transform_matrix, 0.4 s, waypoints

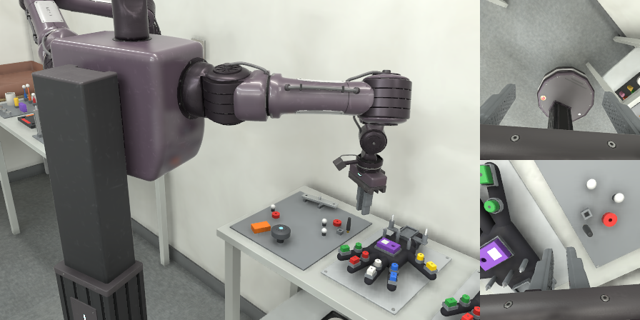R 450 -432 110, 0 0 -100, 66 75 0, 16. L 425 286 315, 0 0 -100, 39 -92 0, 110. Base. Camera -679 -684 747, 79 45 -41, 50 -87 1
right matrix: -0.748 0.664 0.002 0.450 0.664 0.748 -0.002 -0.432 -0.003 0.000 -1.000 0.110; gripper: 0.016
left matrix: 0.921 0.388 -0.003 0.425 0.388 -0.921 -0.003 0.286 -0.004 0.002 -1.000 0.315; gripper: 0.110
base: 0.000 0.000 0.000

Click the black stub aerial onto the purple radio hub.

right matrix: -0.597 0.803 0.002 0.478 0.803 0.597 0.004 -0.392 0.002 0.004 -1.000 0.089; gripper: 0.023
left matrix: 0.921 0.388 -0.002 0.424 0.388 -0.921 -0.005 0.287 -0.004 0.003 -1.000 0.315
